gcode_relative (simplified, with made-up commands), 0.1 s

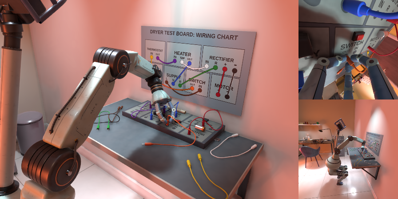R 513 -21 48, -28 -62 -74, -26 -69 68, 13, tips 0 -14 145, 13 8 146, -12 7 146. Base. Camera -222 -545 505, 71 61 -36, 66 -76 1

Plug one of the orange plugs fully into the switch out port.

G91 G1 X-0.2 Y-0.2 Z1.0 A3.3 B-1.0 C1.2 S23.5
